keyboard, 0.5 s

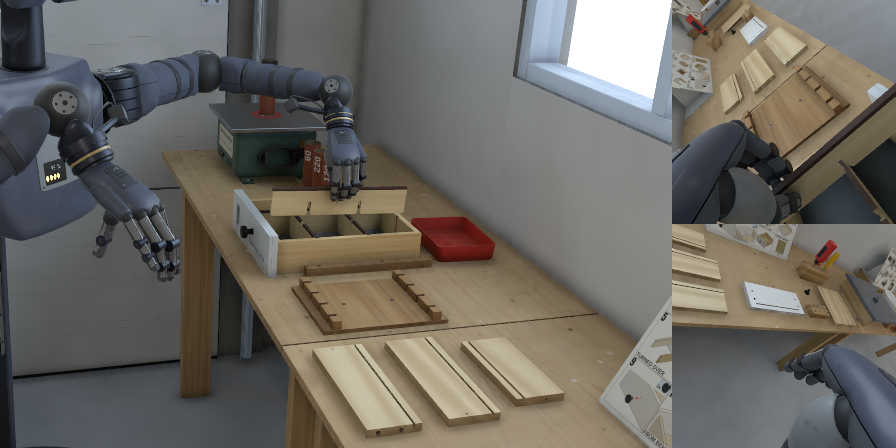R -237 523 1219, 0 100 0, 92 0 -39, 96, tips 15 -12 123, 21 106 124, 4 106 125, -13 107 122, -28 104 102. L 45 650 1928, 0 100 -1, -27 1 96, 2, tips 15 -36 125, 21 -54 125, 4 -53 126, -13 -54 121, -28 -50 109. Camera 799, 2 35 94, 100 -7 0

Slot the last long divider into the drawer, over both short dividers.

L> a8 f12 w36 e1 x2
